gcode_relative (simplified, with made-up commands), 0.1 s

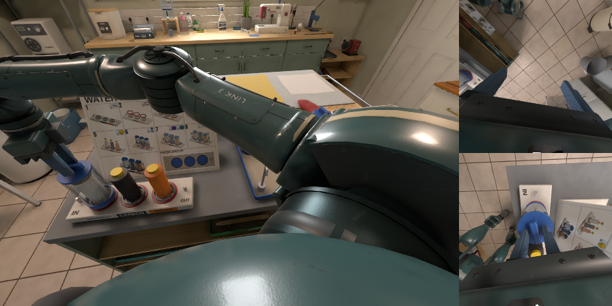R 565 33 1075, 1 1 -100, 91 -42 0, 28. L 330 419 1207, 0 0 -100, 0 100 0, 110. Base. Head -45 46. Camera 86 -57 1403, 49 -49 -72, -71 -71 0

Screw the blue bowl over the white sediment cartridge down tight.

T1 G91 G1 X0.0 Y0.0 Z0.0 A0.0 B0.0 C0.0 S64.0
